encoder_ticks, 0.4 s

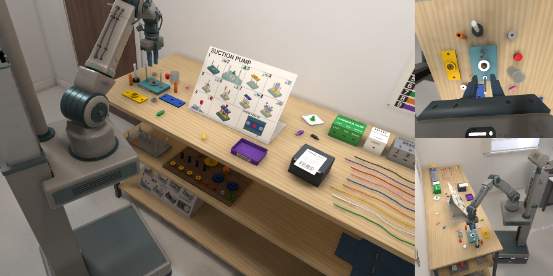R joints -25 40 26 83 -18 62 -54, 492 389 138, -1 0 -100, 95 32 -1, 28. Torso joints 503. Base. Camera -116 -840 751, 49 61 -62, 81 -58 7
1759,2509,2341,2990,1838,2748,1433,28,503,0,0,2048

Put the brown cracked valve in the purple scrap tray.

1757,2522,2337,2999,1832,2727,1437,28,503,0,0,2048
